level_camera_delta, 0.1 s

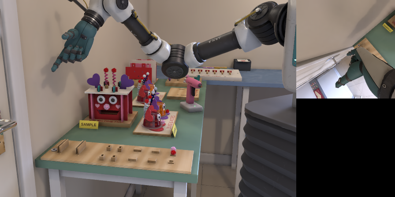R -250 116 903, -27 28 -92, -42 83 38, 71, tips 15 -12 123, 16 105 124, 6 43 74, -10 40 66, -21 39 59. Base. Camera 434, 0 27 96, 100 0 0

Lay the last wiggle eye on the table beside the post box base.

R500511500505494502499t500500500i500500500m500500499r500500500l500500500 B500500500
